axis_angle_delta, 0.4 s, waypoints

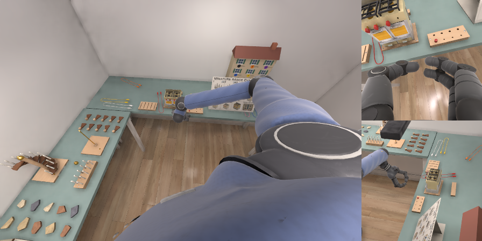R 740 -392 93, 57 -40 -72, -72 -67 -20, 10, tips 0 -17 159, 15 16 160, -15 15 160. Base. Camera 121 -45 935, 53 -29 -79, -49 -87 0

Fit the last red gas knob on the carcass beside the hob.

position: 1.3 -5.9 -2.9; rotation: 0.63 0.76 -0.15 25.3; thumb: 0.0 0.0 0.0; index: 0.0 0.0 0.0; middle: 0.0 0.0 0.0
base: 0.0 0.0 0.0
